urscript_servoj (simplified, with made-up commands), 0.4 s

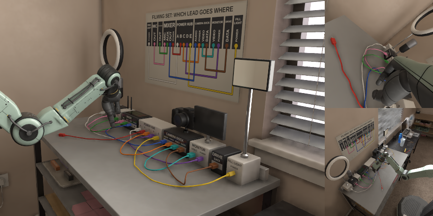R joints -6 35 92 35 -101 -61, 686 181 874, 18 1 -98, 21 98 5, 5, tips 19 39 149, 21 74 150, 8 52 89, -14 48 80. Torso joints 524. Base. Camera 332 -1006 1217, 44 87 -22, 89 -45 3
servoj([-0.0977, 0.6037, 1.6017, 0.6153, -1.7563, -1.0608])
rq_move(243)
set_thumb([0.019, 0.039, 0.149])
set_index([0.021, 0.074, 0.150])
set_middle([0.008, 0.052, 0.089])
set_ring([-0.014, 0.048, 0.080])
set_torso([0.524])
set_base([0.000, 0.000, 0.0000])

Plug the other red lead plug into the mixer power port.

servoj([-0.1302, 0.5862, 1.6409, 0.6255, -1.8375, -0.7357])
set_thumb([0.018, 0.038, 0.149])
set_middle([0.007, 0.052, 0.090])
set_base([0.000, 0.000, -0.0002])
